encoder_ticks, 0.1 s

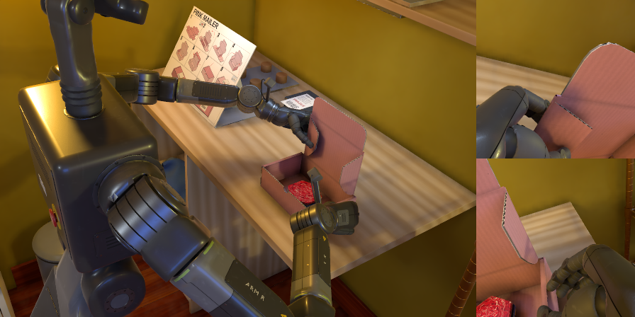R joints 36 44 -56 109 15 -44 111, 524 -106 981, 32 72 -62, 91 -41 0, 20, tips 19 29 124, 21 64 126, 3 64 126, -13 65 121, -28 67 110. L joints 60 39 -69 74 114 -23 23, 613 89 1037, 1 -90 -44, -100 -1 0, 15, tips 15 -31 124, 23 -61 125, 7 -61 125, -10 -42 56, -22 -42 51. Torso joints 392. Base. Camera -185 -773 1797, 44 69 -58, 86 -51 4
2463,2553,1410,3290,2214,1546,3315,20,19,29,124,21,64,126,3,64,126,-13,65,121,-28,67,110,2727,2490,1262,2894,3344,1792,2313,15,15,-31,124,23,-61,125,7,-61,125,-10,-42,56,-22,-42,51,392,0,0,2048

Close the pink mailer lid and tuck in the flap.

2452,2545,1401,3277,2196,1543,3311,30,-6,19,123,21,64,126,4,64,125,-13,65,121,-27,66,110,2728,2488,1262,2890,3344,1791,2311,15,15,-31,123,24,-61,125,7,-61,125,-10,-42,56,-21,-42,51,392,0,0,2048
